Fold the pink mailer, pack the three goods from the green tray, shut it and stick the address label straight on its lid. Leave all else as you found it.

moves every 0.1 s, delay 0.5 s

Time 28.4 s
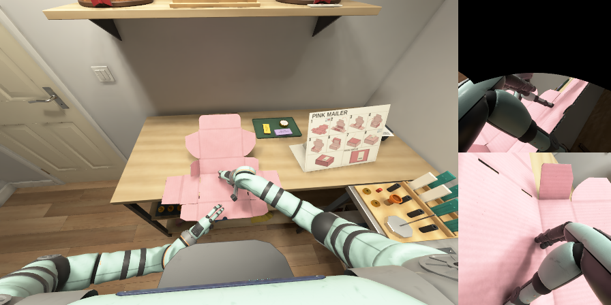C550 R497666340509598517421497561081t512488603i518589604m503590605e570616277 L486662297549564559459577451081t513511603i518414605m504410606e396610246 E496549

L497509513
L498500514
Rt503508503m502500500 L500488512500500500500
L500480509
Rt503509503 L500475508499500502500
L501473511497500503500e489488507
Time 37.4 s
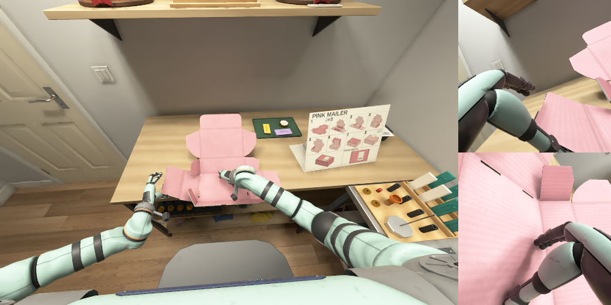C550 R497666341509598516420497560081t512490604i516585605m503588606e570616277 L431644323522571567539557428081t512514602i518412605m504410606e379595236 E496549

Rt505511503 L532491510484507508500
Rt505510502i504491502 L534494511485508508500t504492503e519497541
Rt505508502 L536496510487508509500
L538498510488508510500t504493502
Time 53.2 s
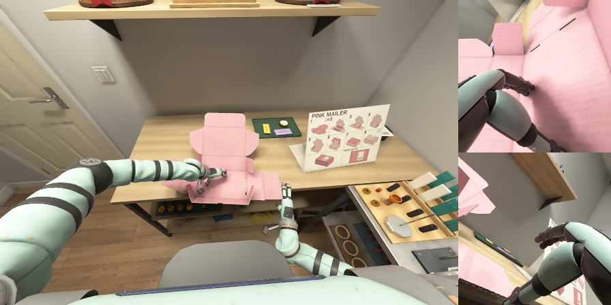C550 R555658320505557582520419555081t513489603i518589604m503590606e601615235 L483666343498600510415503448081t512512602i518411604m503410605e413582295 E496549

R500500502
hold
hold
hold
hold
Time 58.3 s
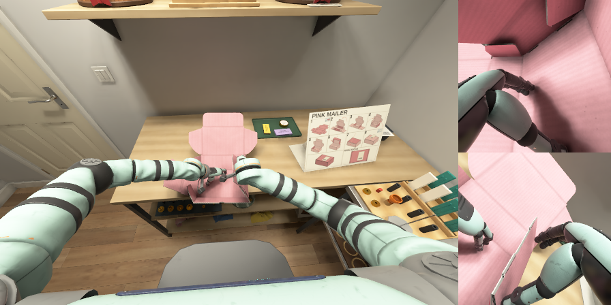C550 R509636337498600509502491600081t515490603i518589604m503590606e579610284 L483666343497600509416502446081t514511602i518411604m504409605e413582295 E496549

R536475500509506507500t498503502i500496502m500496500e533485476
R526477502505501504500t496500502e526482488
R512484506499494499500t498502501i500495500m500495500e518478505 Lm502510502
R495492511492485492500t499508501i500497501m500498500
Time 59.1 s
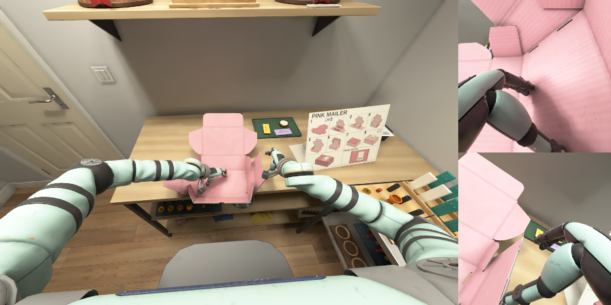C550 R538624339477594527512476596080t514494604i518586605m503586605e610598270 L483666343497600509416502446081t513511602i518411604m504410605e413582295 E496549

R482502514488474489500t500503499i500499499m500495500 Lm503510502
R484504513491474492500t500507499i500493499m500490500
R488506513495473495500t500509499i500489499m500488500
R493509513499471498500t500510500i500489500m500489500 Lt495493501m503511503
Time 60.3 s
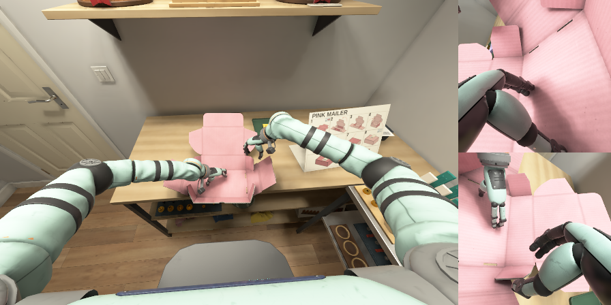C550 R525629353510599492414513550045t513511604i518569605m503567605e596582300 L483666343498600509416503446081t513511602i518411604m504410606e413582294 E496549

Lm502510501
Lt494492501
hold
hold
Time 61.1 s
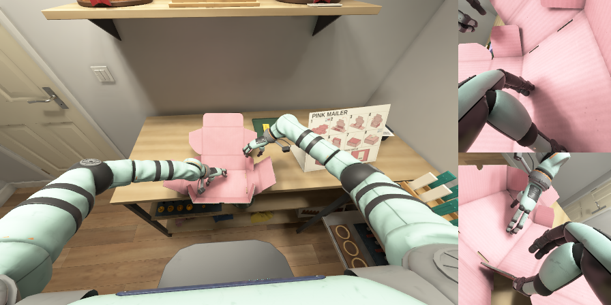C550 R526638360494600505400494493041t513513605i518566605m503566605e587589300 L483666342497600509416503446081t513511602i518411604m504410605e413582294 E496549

hold
Lt494492501
hold
hold
Lm502510502
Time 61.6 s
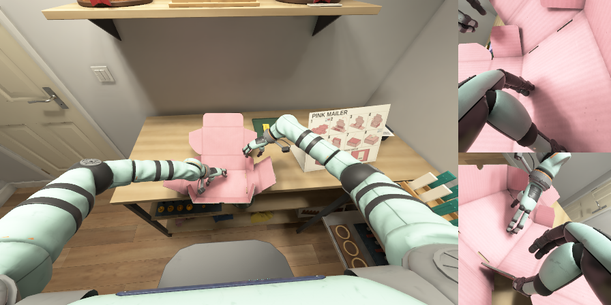C550 R525638360494600505400494493041t513513605i518566605m503566605e587589300 L483666342497600509416503446081t513511602i518411604m503410605e413582294 E496549

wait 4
R499505502t500503500i500497500m500497500 Lt493492501m503510503
R499510503t500506500i500496500m500498500
R500511503t500502500i500498500m500498500
R500511503499500499500t500505500i500495500m500495500
R499513503t500504500
R499515503t500504500i500495500m500495500
R499517503i500498500m500499500 Lm502510501
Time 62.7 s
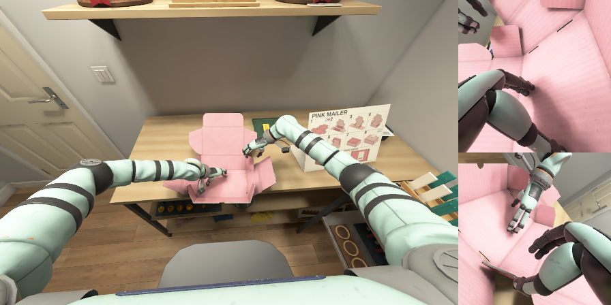C550 R525640360494600505400494493039t513514605i518564605m503565605e586589300 L483666343498600509416503446081t513511602i518411604m503410605e413582294 E496549

R499516502t501511498i500493499m500497499 Lt494493500
R499510501t500502500i500499500m500498500 Lm502509501
Rt500506498i500496499m500497499
Rt499497501i500502501m500499501
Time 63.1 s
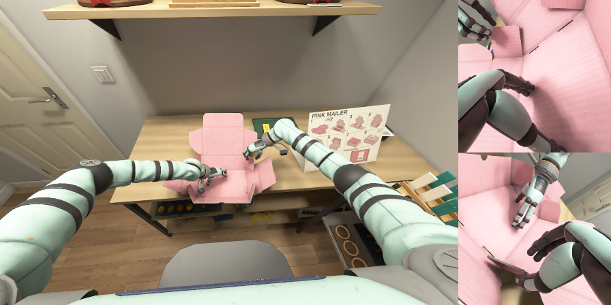C550 R526645361495600504400495493029t513519605i518559605m503560605e583591300 L483666343498600509416503446081t512511602i518411604m504411606e413582294 E496549

Rt500500501i500499501m500498501 Lt495494501
Rt500501501i500497501m500496501
Rt500504500i500494500m500495500
Rt500505500i500493500m500494500 Lt496493501
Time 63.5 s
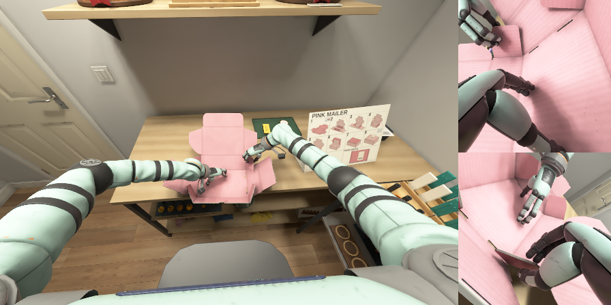C550 R525651361495600504400495493019t513525604i518555605m504557605e579593300 L483666342497600509416503446081t512511602i518411604m503410605e413582294 E496549

Rt500505500i500493500m500494500
Rt500504500i500493500m500494500 Lm503509502
Rt500505500i500493499m500494499
Rt500505499i500495498m500497499
Rt501515494i499490495m500494497
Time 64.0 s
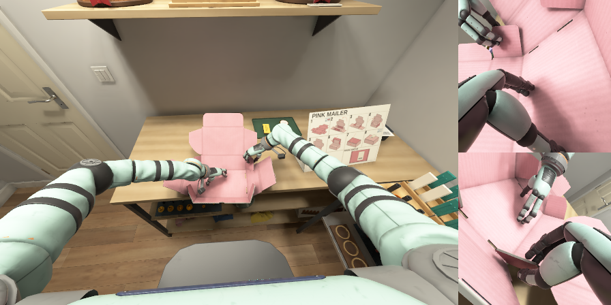C550 R525651361495600504400495493015t513526605i518552606m504553606e579593300 L483666342497600509416503446081t512511602i518411604m503411605e413582294 E496549

Rt503525487i498484491m501490494
Rt504527486i498482491m501488494 Lt496494501
Ri498482491m501487493
hold
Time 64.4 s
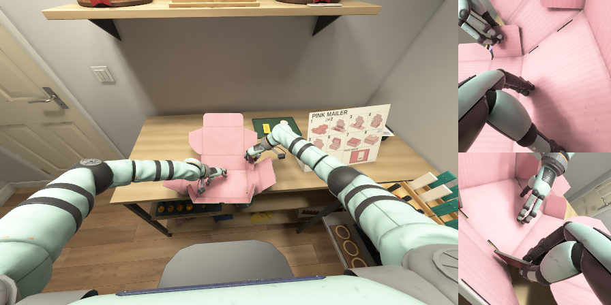C550 R525651361495600504400495493004t513530605i518545606m503548606e579593300 L483666342497600509416503446081t512511602i518411604m503410605e413582294 E496549

Rm499488494 Lt496494501
Lm502510503
Lt497494501
R500499500501500499500
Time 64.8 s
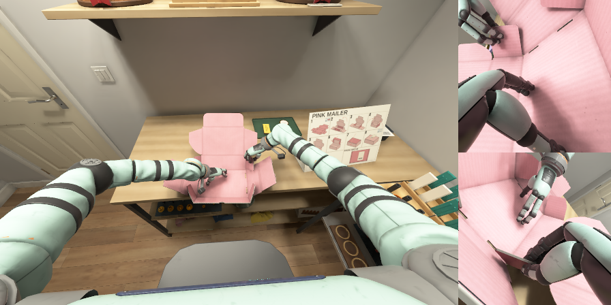C550 R525651361494600505400495493000t513533604i518543605m504547606e580593300 L483666342497600509416503446081t512511602i518411604m504410605e413582294 E496549

R495500498503502498500 Lt497495500
R490500496505503497500 Lm502510502
R487500493505503496500
R486501493505503497500t506526486m500491495 L497507497
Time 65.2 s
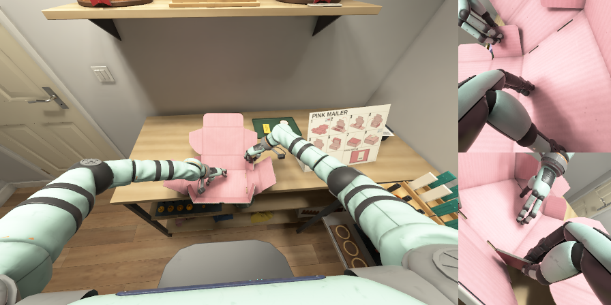C550 R525651361494600504400494493000t512533604i518543605m505547605e579593300 L483666342497600509416503446081t512511602i518411604m504410605e413582294 E496549

R491502496503502498500 L496489495m502510501
L493469494e482479502
R499502499 L488458492500499498500t501502501m500498499e472475497
L480459487501496497500t503500503i500503501m498495499e465481488
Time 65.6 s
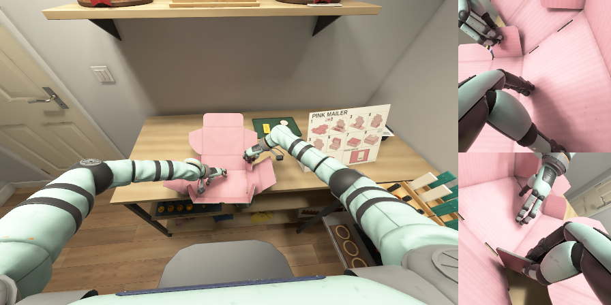C550 R523651360496600509400497495000t512533604i518542605m504545605e581594299 L483666343498600509416503447081t512511602i518411604m504410606e413582294 E496549

Rt504524487i498481489 L468465484502492494500t503502501i500501500m498492498
L458472482503489492500i500501500m499497499
L453476482503488491500t501502500i500498500m500497500
L453477482503488491500t500501500i500499500m500499500
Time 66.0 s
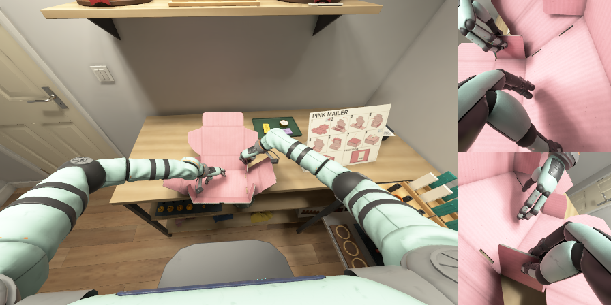C550 R519650358500599514400500498000t514534603i518543605m505544605e583595296 L482660340498600509415503447078t510506602i518411604m505419607e409578293 E496549

L454478483503488491500t500501500
L455481484503488492500
L455489486505487493500
L456497488506486495500
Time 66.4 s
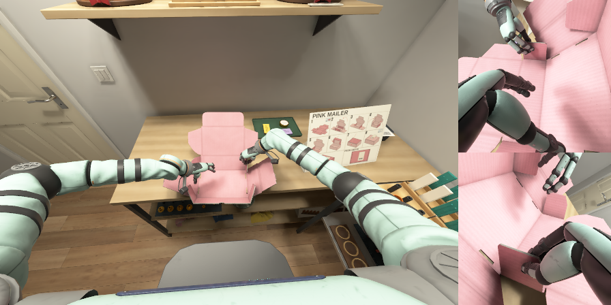C550 R519650358500599514400500498000t514534603i518543605m505544605e583595296 L469645334504599513422511438081t513508604i518413605m504412605e390574282 E496549

L456504490506486496500
L456507492507486496500
L458509493507486497500
L463512494507487497500
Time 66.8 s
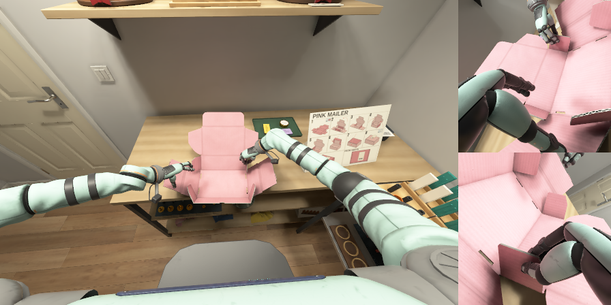C550 R520651358500599514400500498000t514534603i518543605m505544605e584595296 L449636327514597519437524426081t513510604i518412605m504412605e375571260 E496549

L476518495505491498500
L489525497503495500500
L499529499
L504531500
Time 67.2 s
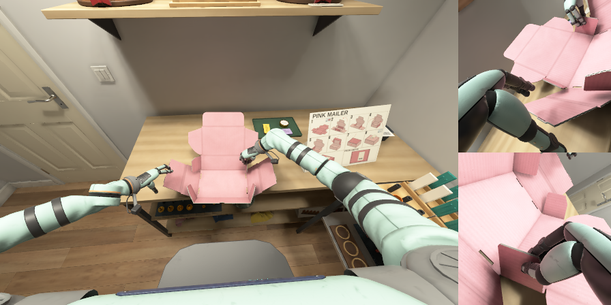C550 R519651358500599514400500498000t514534603i518543605m505544605e583595297 L430637323516594531456535417081t513510604i518412605m504411605e369575239 E496549

L505531500
L507528499
L516516499
L523501499
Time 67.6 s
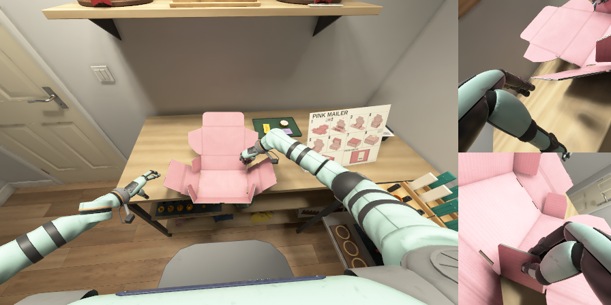C550 R520651358500599514400500498000t514534603i518543605m505544605e583595297 L419646321515591540468542415081t513510604i518412605m504411605e373586226 E496549

L524489499
L522483500
L519479500e496495506
L519477499e495494507
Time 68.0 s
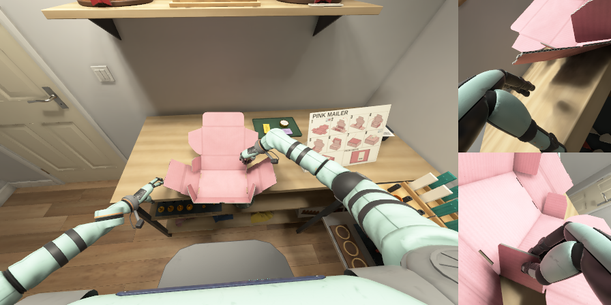C550 R519651358500599514400500498000t514534603i518543605m505544605e583595297 L421660321514591540468543415081t513510604i518412605m504411605e380597225 E496549

Rt503524488i498481490 L521479499
L523481500
L524482500
L523484499500500500500
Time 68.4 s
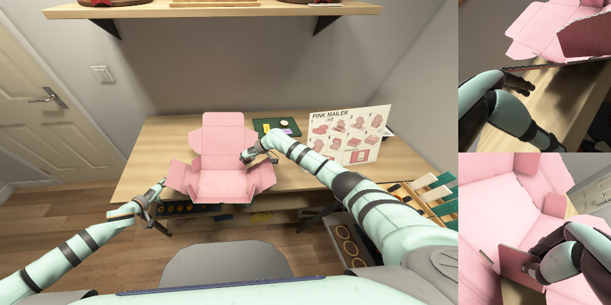C550 R519651358500599514400500498000t514534603i518543605m505544605e583595297 L430657322514591540468542415081t513510604i518412605m504411605e383600226 E496549

L515490499
hold
Li500499500
hold
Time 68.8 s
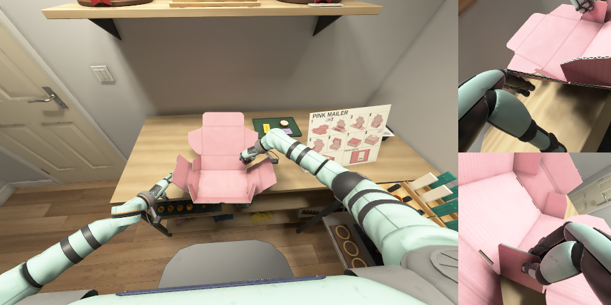C550 R519651358500599514400500498000t514534603i518544605m505544605e583595297 L439649322514591540469542415081t513510604i518412605m504411605e382599229 E496549

hold
hold
L501498498
Li500499500
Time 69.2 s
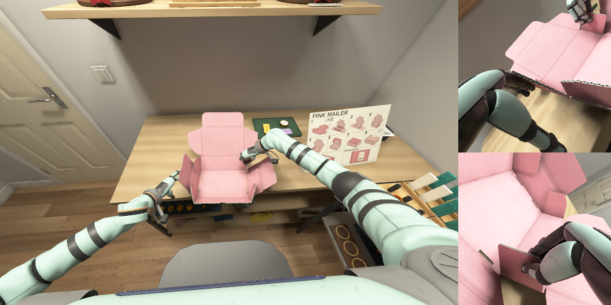C550 R519651358500599514400500498000t513534603i518543605m505544605e583595297 L445645322513591540469542415081t513510604i518412605m504411605e383601230 E496549

hold
hold
R499503494504505496500 L505503494503497499500
R495505488509509493500 L510506490505494498500
R495506484511510493500 L512506488506493499500
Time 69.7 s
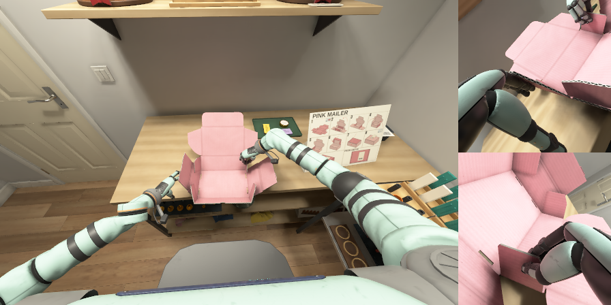C550 R519651358500599514400500498000t513534603i518543605m505544605e583595297 L445645321514591540469542415081t513510604i518412605m504411605e383601230 E496549

R496508484511511495500 L512506489507493499500
R497510483512510498500 L512507490507492499500
R498512482513507501500 L511507490506492499500
R500513481512504503500 L511507490507493499500
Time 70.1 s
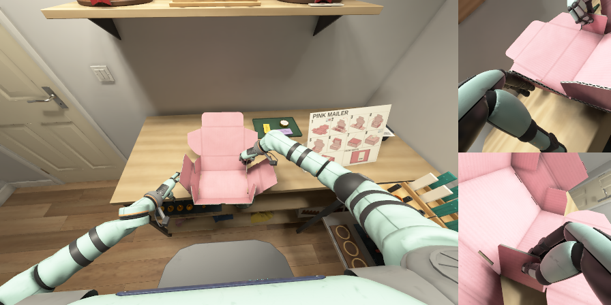C550 R519651357504598518400504503000t513534603i518543605m505544605e585595296 L447646320514589543472545415081t513510604i518412604m504411605e386603227 E496549

R502513481509502504500 L511507491507493499500
R501508487505501503500 L508503495i501500500e525507485
R500503494 L503500498e505501497
Le499500500
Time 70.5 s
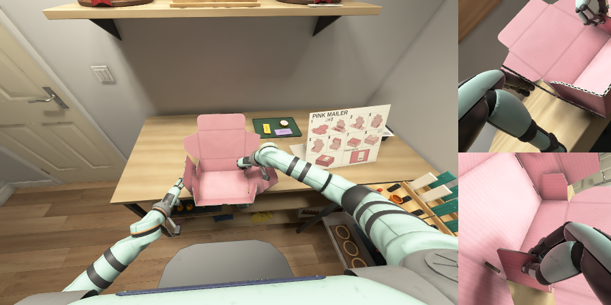C550 R517653351513593534402507519000t513534603i518543605m505544604e589600289 L451649316510584553482554417081t513510604i517412604m504411605e400614215 E496549

hold
hold
hold
Rt505525488i498481490m499494497
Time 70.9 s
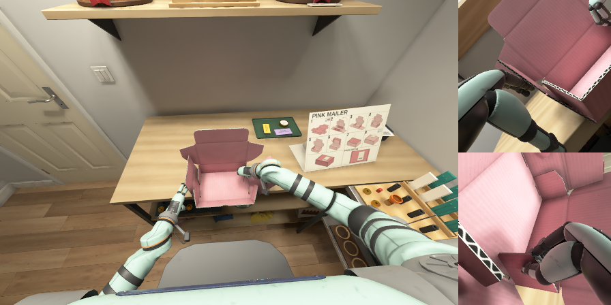C550 R517656345510589545402500522000t513534603i517543605m505543604e592607279 L454651313506580559489560420081t513510604i517412605m504411605e414619205 E496549

Le492498505
Le477494515
Rm500495498 L500499500e466490524
Le463487530
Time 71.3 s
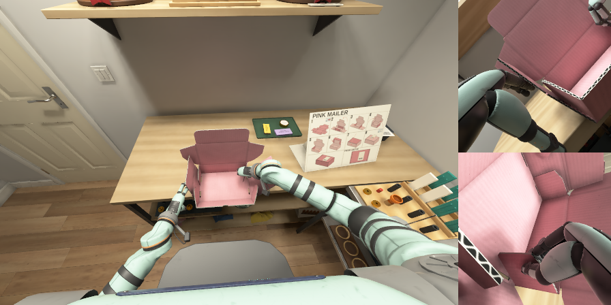C550 R517656345510589545402500522000t513534603i517543605m505543604e592608278 L455651313507580559489560420081t513510604i518412604m504411605e415619204 E496549

Le465485535
Li500499500e468483538
L502500497e476484533
R501503499 L506503489500501500500e490492513
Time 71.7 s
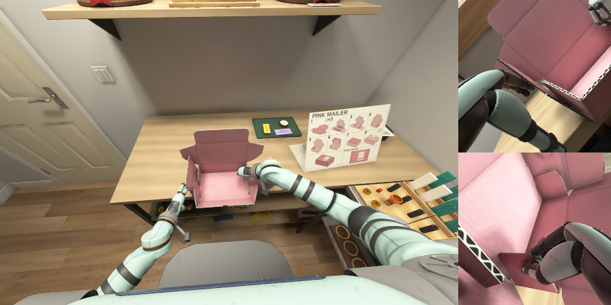C550 R517656345510589545402500522000t513534604i518543605m503543604e592608278 L454651313506580559489560420081t513510604i518412605m504411605e410618207 E496549

L511505484501499500500i500501500e504503495
R501504498 L512504487500493500500e518513487
R501504499 L513501494500488500500e528519486
R501505499 L513499499500484500500e535522487
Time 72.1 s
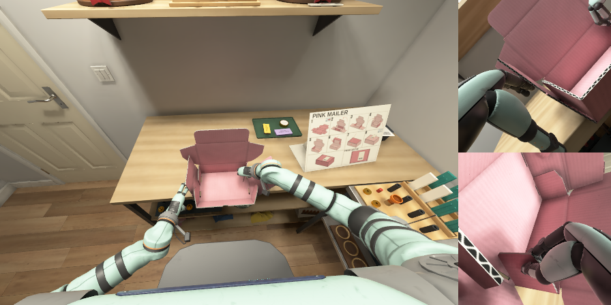C550 R517656345510589545403500522000t513534604i518543605m503544604e592608278 L455651313506580560489560421081t513510604i518411604m504411605e395612221 E496549

L512499501500482500500i502497499
R501506499 L511498501499482500500i502496499
L510498500499482501500i502495498
R500507500 L510497501500482501500i502495498
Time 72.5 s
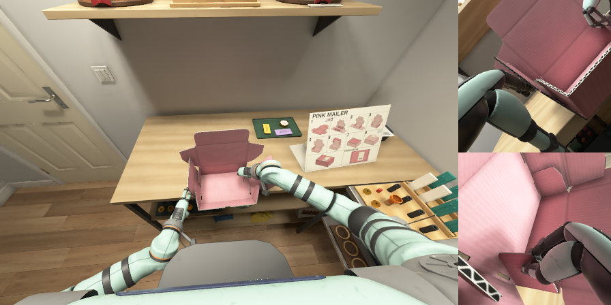C550 R517657345510589545402500522000t513534604i518543605m503544604e593608278 L459654308502580560495560420081t513510604i517414605m504411605e396613223 E496549

R500508500 L510497502499482500500e545510497
R501508499t504525486m501493496 L510498503499481500500i502495498e543507502
R501509499 L509497504499484501500e539505504
L507495508
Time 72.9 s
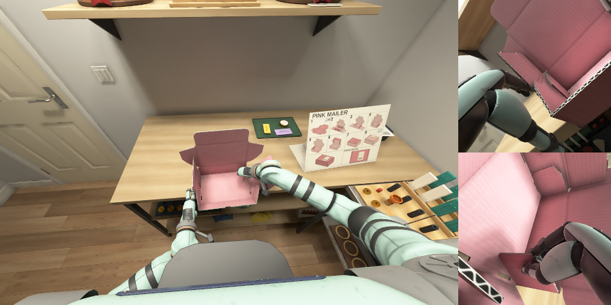C550 R517657345510589545402500522000t513534604i518543605m503544604e592608278 L463653308487580559517560422081t513510604i517414605m504411605e413621217 E496549

L505493512498500500500
L504493514497502499500i504494498
L503493514498503500500
L503492514498503500500
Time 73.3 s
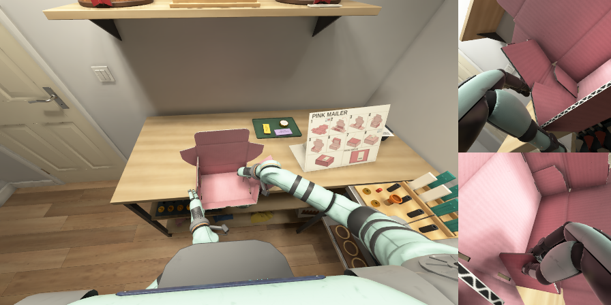C550 R517657345510589545403499522000t512534603i518543605m504543604e592608278 L466653309472580553538560430081t513510604i517413605m504411605e432626216 E496549

L503492514497503500500
L503493514498504500500i502500500
L503495513498505499500i501502501
L503497512497506499500
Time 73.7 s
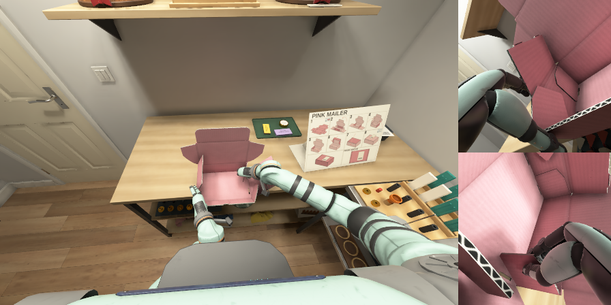C550 R517657345510589545403499522000t511533603i518543605m504543603e592608278 L467650312471581551540559429081t513510604i517411604m504411605e437627219 E496549

L503498512497508499500i500503501
L503499512496510499500
L503499511495512499500t502499500i501503501
L503500511494513499500i503503501
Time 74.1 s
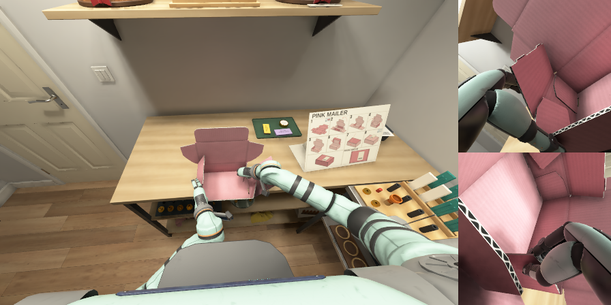C550 R517657345510589545403499522000t511533603i518543605m504543603e592608278 L468647317474582551536557426081t512510603i519408603m504411605e437627223 E496549

L503501510495512499500t502498501
L503501507497508499500i504503501
Li504503501
Lt501496501i505503501
